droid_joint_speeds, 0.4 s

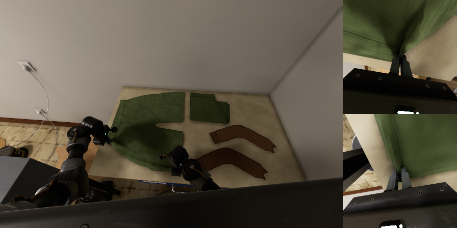R joints -2 1 -41 93 4 -91 -43, 318 -51 815, 0 0 -100, 99 -17 0, 11. L joints 20 10 10 61 -42 -80 -70, 514 352 815, 1 0 -100, -99 17 -1, 6. Torso joints 945. Base. Head -5 55. Camera 120 -7 1630, 57 -5 -82, -9 -100 0

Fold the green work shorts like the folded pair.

[0.00, 0.04, -0.04, 0.13, 0.01, -0.05, 0.03, 0.95, -0.02, -0.03, 0.08, 0.10, -0.07, -0.08, 0.02, 0.93, 0.000, 0.000, 0.000, 0.000, 0.00, 0.00]
